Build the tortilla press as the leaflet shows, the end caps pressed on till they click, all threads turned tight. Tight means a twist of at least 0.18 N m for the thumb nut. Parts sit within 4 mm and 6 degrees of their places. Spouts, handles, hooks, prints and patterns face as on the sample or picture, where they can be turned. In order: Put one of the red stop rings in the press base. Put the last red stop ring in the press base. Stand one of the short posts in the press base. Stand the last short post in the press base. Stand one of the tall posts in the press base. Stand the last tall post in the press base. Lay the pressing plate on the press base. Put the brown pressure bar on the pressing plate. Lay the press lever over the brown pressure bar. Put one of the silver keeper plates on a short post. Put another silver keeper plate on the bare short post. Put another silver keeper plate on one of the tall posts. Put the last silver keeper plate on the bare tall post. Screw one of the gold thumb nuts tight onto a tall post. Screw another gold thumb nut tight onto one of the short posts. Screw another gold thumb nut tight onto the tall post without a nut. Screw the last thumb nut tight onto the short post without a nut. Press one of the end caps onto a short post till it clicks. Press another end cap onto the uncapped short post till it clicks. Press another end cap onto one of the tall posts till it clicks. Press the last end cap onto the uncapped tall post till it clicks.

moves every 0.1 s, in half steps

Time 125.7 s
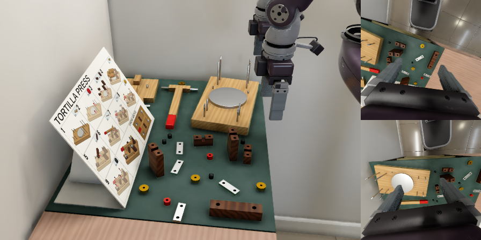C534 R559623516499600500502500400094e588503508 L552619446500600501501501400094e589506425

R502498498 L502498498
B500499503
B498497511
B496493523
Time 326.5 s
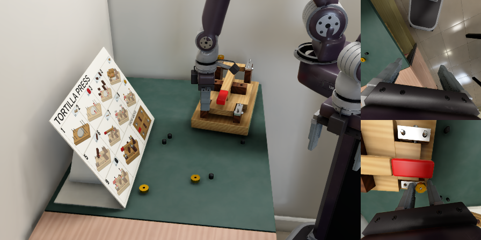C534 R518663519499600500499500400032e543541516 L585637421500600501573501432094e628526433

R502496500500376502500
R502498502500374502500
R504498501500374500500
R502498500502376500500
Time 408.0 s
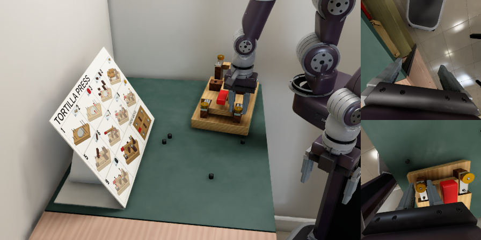C534 R544664512499600500402499521032e574544510 L585663421500600501573501432094e628552433

R502498502500380500500
R502500500500380500500
R502500500502380500500
R502498500502380500500
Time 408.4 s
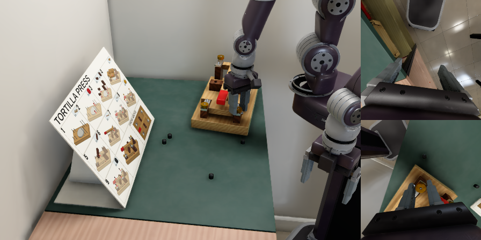C534 R544664512499600500420499440032e574544510 L585663421500600501573501432094e628552433

R502498500500380500500
R502498500500380500500
R502498500500382500500
R502498500500382500500
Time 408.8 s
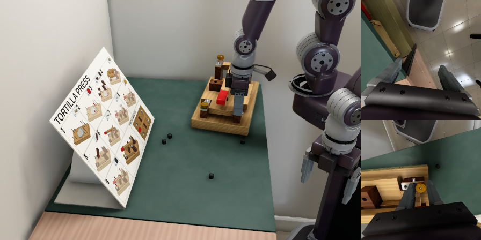C534 R544664512499600500493500400032e574544510 L585663421500600501573501432094e628552433

R502498500500380500500
R502498500502378500500
R502498500502378500500
R502498500500380500500
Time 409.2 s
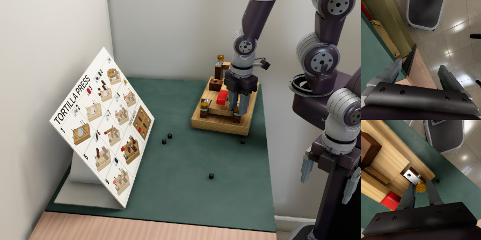C534 R544664512499600500572501430032e574544510 L585663421500600501573501432094e628552433

R502500502500382500500
R502500502500386500500
R502498500500404500500
R502498500500430500500
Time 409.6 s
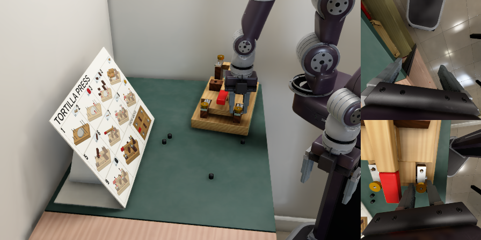C534 R544664512499600500600501502032e574544510 L585663421500600501573501432094e628552433

R502498500500462502500
R502498500500486502500
hold
R502498500500500500500
hold
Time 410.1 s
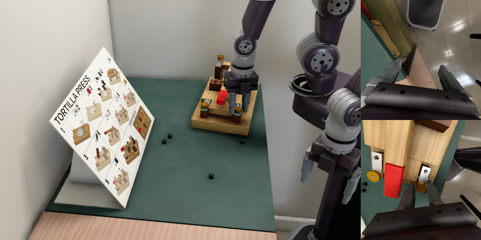C534 R544664512499600500598501519032e574544510 L585663421500600501573501432094e628552433

R502498500500500500468
hold
hold
hold
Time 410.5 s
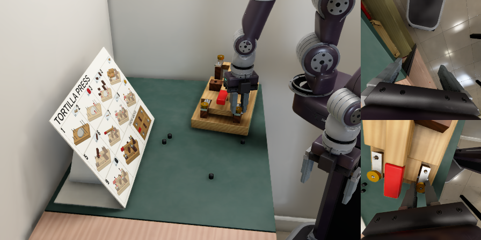C534 R544664512499600500598501519023e574544510 L585663421500600501573501432094e628552433

R502498498500504500500
R502498498500524500500
R502498498500550500500
R502498500500580500500
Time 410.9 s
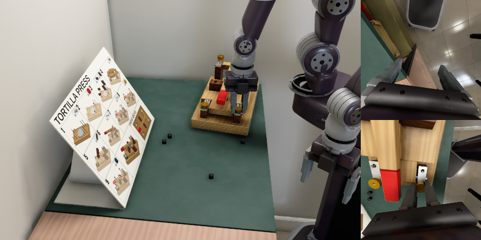C534 R544664512499600500600501495023e574544510 L585663421500600500573501432094e628552433

R502498500500604500500
R502498498500618500500
R502498498500620500500
R502498500500618500500
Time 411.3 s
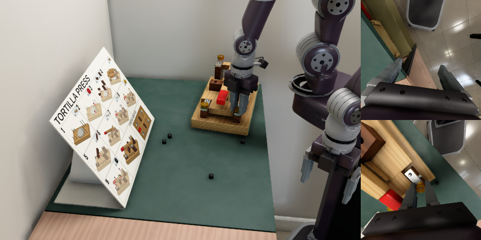C534 R544664512499600501563501423023e574544510 L585663421500600500573501432094e628552433

R502498500500618500500
R502498500500618502500
R502498500500618502500
R502498500500618502500
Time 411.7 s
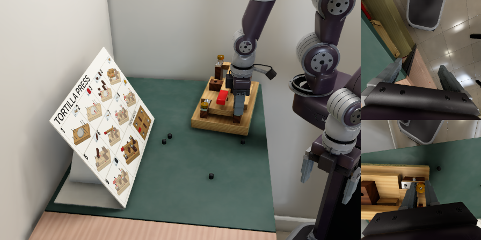C534 R544664512499600501484500401023e574544510 L585663421500600501573501432094e628552433

R502498500500618500500
R502498500500620500500
R502498500500620502500
R502498500500620502500
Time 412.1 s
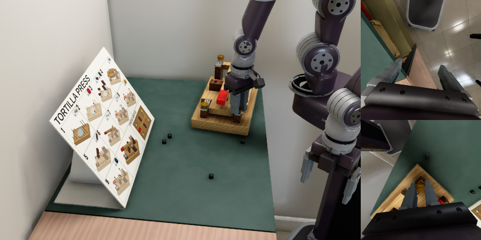C534 R544664512499600501421500439023e574544510 L585663421500600501573501432094e628552433

R502498500500620500500
R502498500498620500500
R502498500498618502500
R502498500500618502500
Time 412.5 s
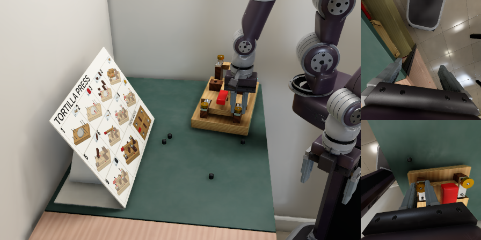C534 R544664512499600500405499530023e574544510 L585663421500600501573501432094e628552433

R502498500500614502500
R502498500500594500500
R502498500500570500500
R502498500500538500500
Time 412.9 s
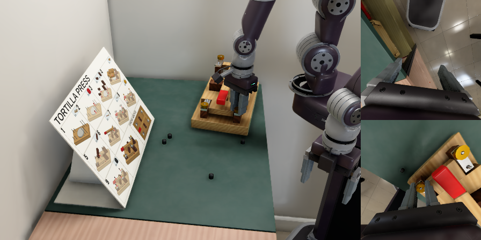C534 R544664512499600500438500579023e574544510 L585663421500600501573501432094e628552433

R502498500500516502500
hold
hold
R502498500500502500510
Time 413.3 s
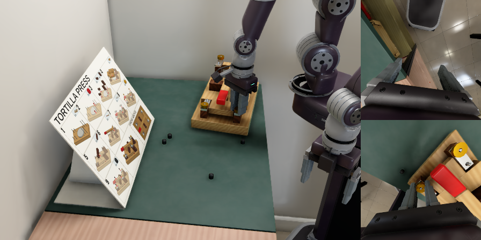C534 R544664512499600500441499580025e574544510 L585663421500600501573501432094e628552433

R502498500500502500509
hold
hold
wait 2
R502486500
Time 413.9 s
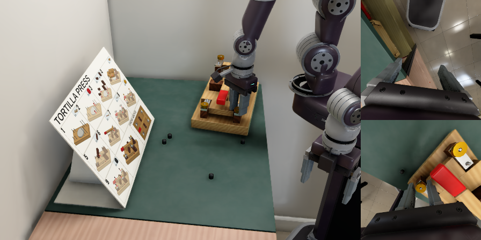C534 R544664512499600500441499581032e574544510 L585663421500600501573501432094e628552433

R502468500
R504446497500498500500e548474496
R503432492500494500500e560472494
R507452475500480500500e543482492
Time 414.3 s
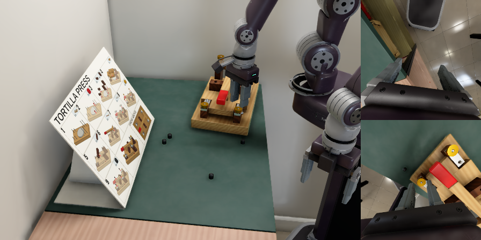C534 R544654511499600500440499580032e583539509 L585663421500600500573501432094e628552433

R511488458500466500495e515496488
R511532444500456500500e471510482
R512564440500452498500e436526472
R511584448500458498500e415536467
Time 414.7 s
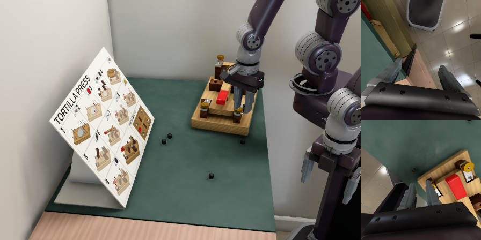C534 R546656502499600501423499563027e580541506 L585663421500600500573501432094e628552433

R509584462498468500500
R507566477498480502500
R506542487498490502500
R505520493
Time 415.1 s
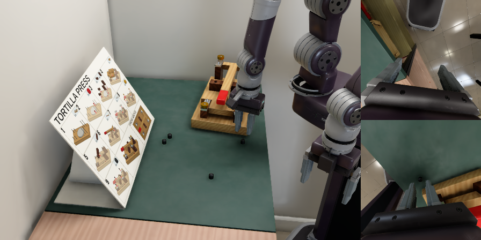C534 R547672495499600501411499546027e566548500 L585663421500600501573501432094e628552433

hold
hold
R502498500
R502500500
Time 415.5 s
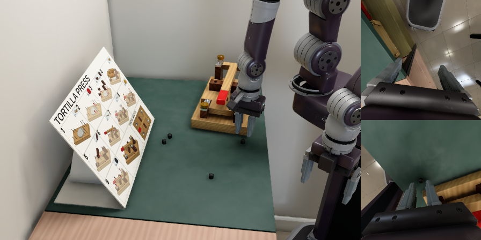C534 R547673495499600500411499546027e565549499 L585663421500600501573501432094e628552433

R502508500500498500500
R502516500
R502528500
R500534500
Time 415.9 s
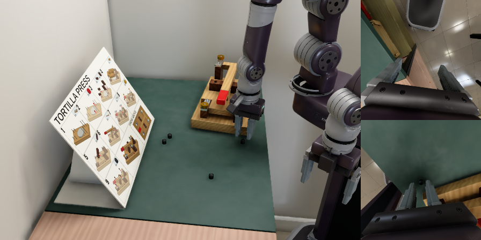C534 R547676495499600500411499545027e562552498 L585663421500600501573501432094e628552433

R502532502e477530495
R502524502e490524497 Le496496499
R502512500e496512499
Re498502500
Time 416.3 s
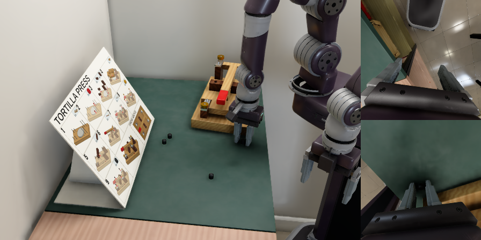C534 R547682495499600500411499545027e558557497 L585663421500600501573501432094e627551433

hold
hold
hold
R502498502500500500473
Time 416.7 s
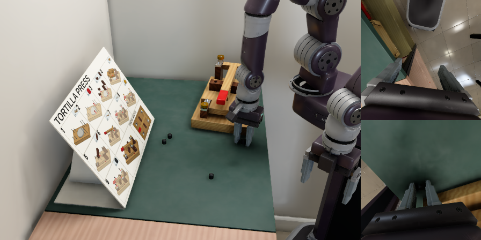C534 R547682495499600500411499545024e558557497 L585663421500600501573501432094e627551433

hold
hold
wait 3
R502482500
R500462502e513466506 Le500502500
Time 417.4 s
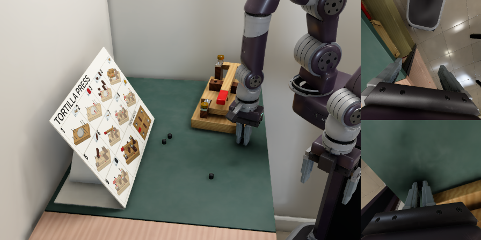C534 R547681495499600500411499545012e559556498 L585663421500600501573501432094e627551433

R493432511
R487410522
R484396532
R484396543
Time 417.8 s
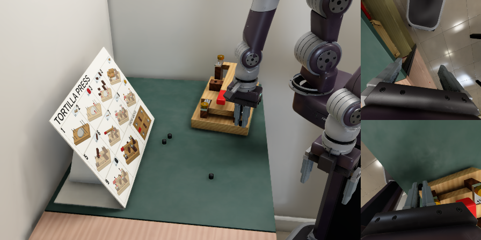C534 R544664499499600499411499545012e572543504 L585663421500600501573501432094e627552433

R487418550502498498500
R491450556
R502488572502498500500
R515516583502498500500
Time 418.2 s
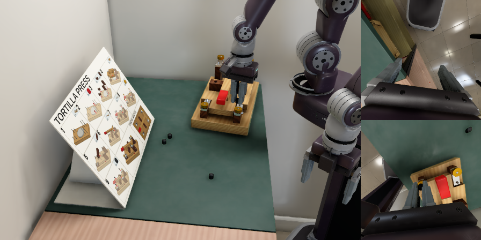C534 R543653511499600499410500544012e582538509 L585663421500600501573501432094e627552433

R523522569502498500500
R522516545
R515508522
R509502507502498500500
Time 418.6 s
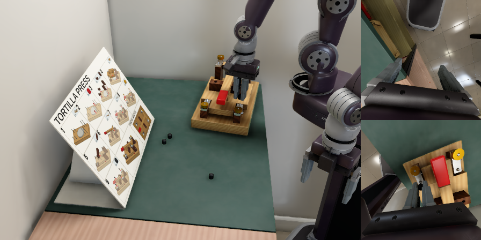C534 R546657521499600500410500544012e580539513 L585663421500600501573501432094e628551433

hold
hold
R500508500
R500516500
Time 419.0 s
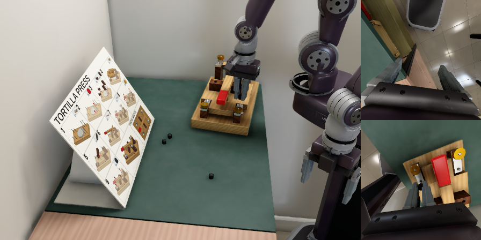C534 R547658521500600500410499543012e579540513 L585663421500600501573501432094e628551433

R502520500
R502518500
R502516500
R502514500
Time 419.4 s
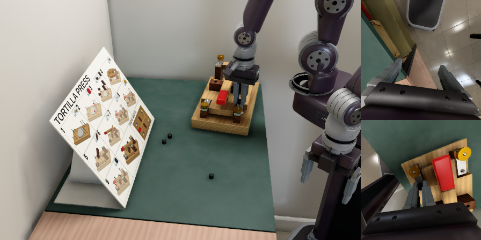C534 R547662521500600500410500543012e575542514 L585663421500600501573501432094e628551433

R502508500
hold
hold
hold
R502504500
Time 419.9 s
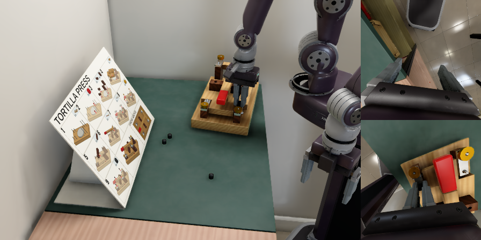C534 R547663521500600500410499543012e574542514 L585663421500600501573501432094e628551433

R502512500
R502516500
R502522500
R500526500
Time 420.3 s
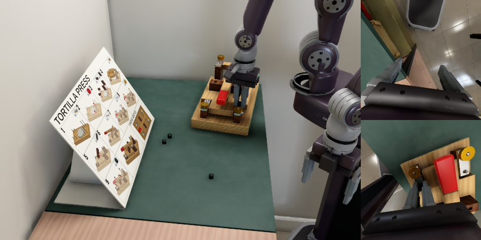C534 R547664521499600501410499543012e573543515 L585663421499600501573501432094e627551433

R500532500
hold
hold
hold
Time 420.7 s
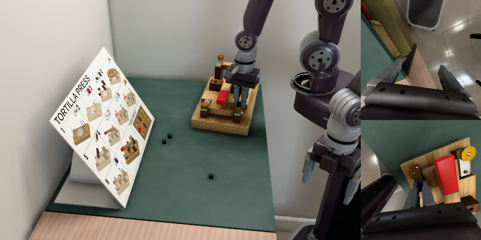C534 R547664521499600501410498543013e572543515 L585663421499600501573501432094e627552433

hold
R500520500
R500512500
R500504500
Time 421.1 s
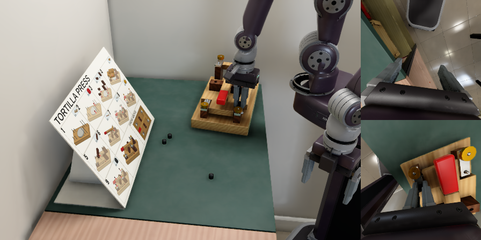C534 R547664521499600500410499543012e573543515 L585663421500600501573501432094e627552433

R500496500
hold
hold
hold
hold
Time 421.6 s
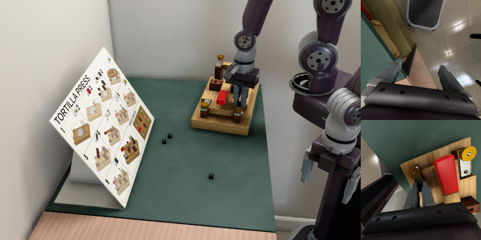C534 R547664521500600500410500543012e573543515 L585663421500600501573501432094e628551433

R500494500500500500510
R500494500500500500507
R502496500
hold
hold
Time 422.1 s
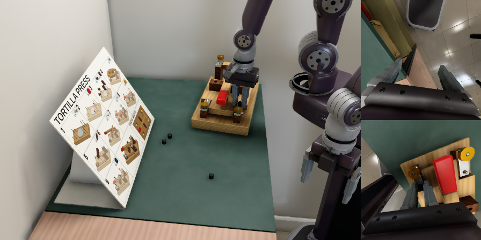C534 R547664521500600500410500543019e573543515 L585663421500600501573501432094e628551433

hold
R502486500
R502468500
R502446498
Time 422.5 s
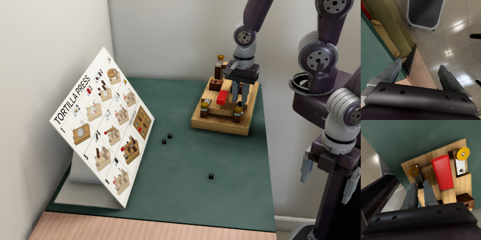C534 R546660521500600500410500543019e576541514 L585663421500600500573500432094e628551433

R493432495
R466444486
R437466478500502500507
R411486472
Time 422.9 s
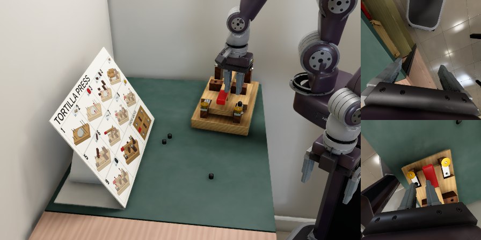C534 R538650518500600501410499544026e581538511 L585663421500600500573501432094e628551433

R399496467
R396502466
R403508467
R409528470499502504500
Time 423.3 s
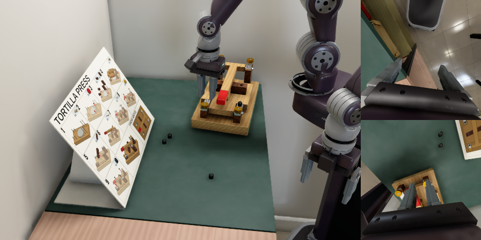C534 R516651512500600501410500544026e566542510 L585663421500600500573501432094e628551433

R415550471
R420566472
R422568474500502502500
R424568474
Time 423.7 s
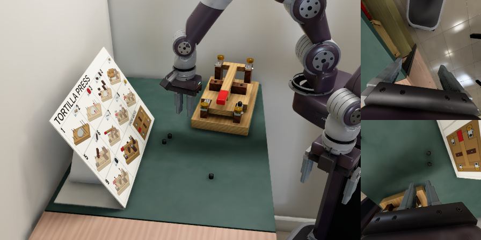C534 R499664506500600501411500545026e548554507 L585663421500600500573501432094e628551433

R430562477
R449546483
R468528490
R485512494
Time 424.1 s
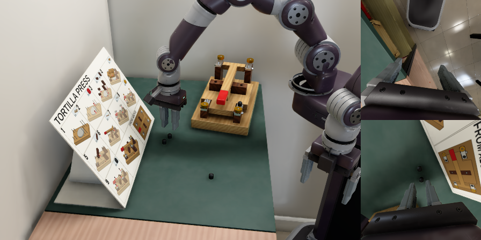C534 R489672503500600501411500545026e538564505 L585663421500600501573501432094e628551433

hold
R502500500
hold
hold
hold
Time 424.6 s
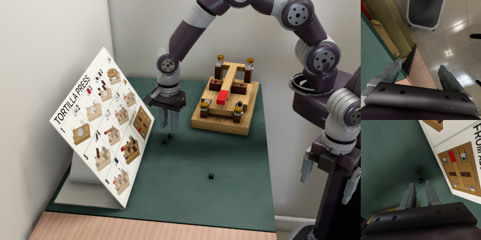C534 R489673503499600500411499545026e537565505 L585663421500600501573501432094e628551433

R502506500
R502516502
R504528501
R504534501
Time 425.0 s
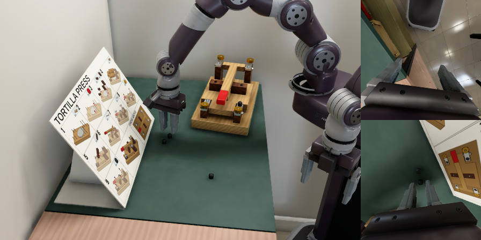C534 R489676503499600500411499545026e536567505 L585663421500600501573501432094e628551433

R504532499
R502522500
R502512500
hold
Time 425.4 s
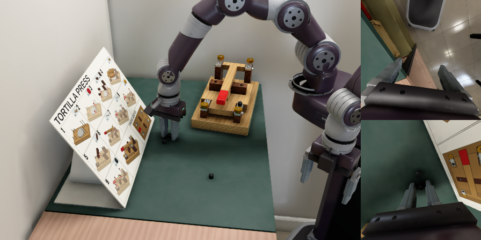C534 R489682503499600500411499545026e533571505 L585663421500600501573501432094e628551433

hold
R502496502498500500473
hold
hold
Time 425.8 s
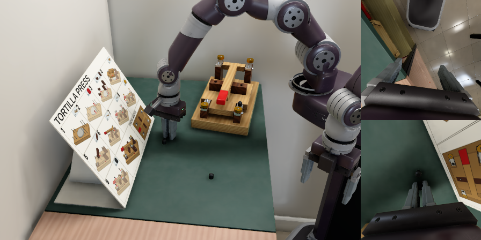C534 R489682503499600500411499545013e533571505 L585663421500600501573501432094e628551433

R502498500
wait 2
R504482501
R508464503
R520438515
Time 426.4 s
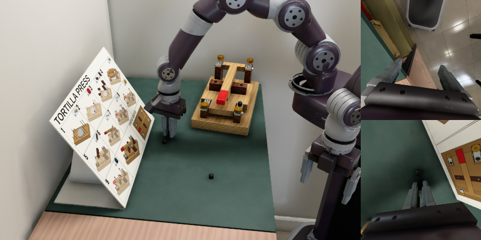C534 R489679503499600500411499545013e535568505 L585663421500600501573501432094e628551433

R538422529
R554414543
R567420551
R575430561500498498500
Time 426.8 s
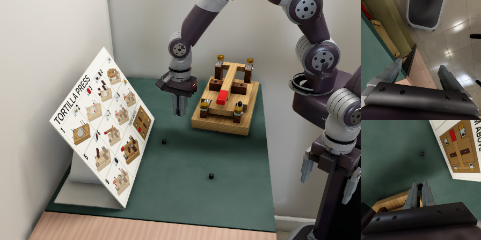C534 R499663511498600499411499545013e547555510 L585663421500600501573501432094e628551433

R579444564
R583468565502498498500
R581490564502498498500
R563504550
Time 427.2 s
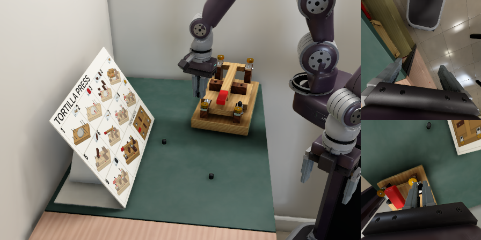C534 R515656524498600499410499544013e561546516 L585663421500600501573501432094e627552433

R541506533
R520504515
hold
R504500499
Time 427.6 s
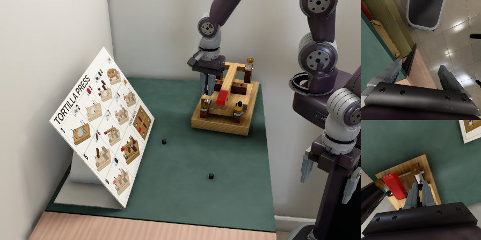C534 R521657529499600500410499544013e563546518 L585663421500600501573501432094e628551433

hold
hold
R502506500
R502514500
